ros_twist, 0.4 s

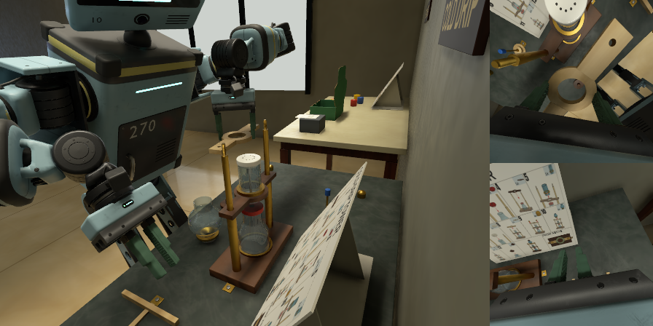R 472 -344 221, 64 1 -77, -1 -100 -1, 18. L 366 52 301, 0 0 -100, -89 -45 0, 78. Base. Camera 760 -548 519, -49 78 -39, 86 50 -7

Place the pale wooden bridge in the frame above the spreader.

right_twist: {linear: {x: 0.000, y: 0.000, z: 0.000}, angular: {x: 0.00, y: 0.00, z: 0.00}}
right_gripper: {position: 0.018}
left_twist: {linear: {x: 0.102, y: -0.177, z: 0.123}, angular: {x: 0.00, y: -0.01, z: -0.09}}
left_gripper: {position: 0.069}
cmd_vel: {linear: {x: 0.000, y: 0.000}, angular: {z: 0.000}}
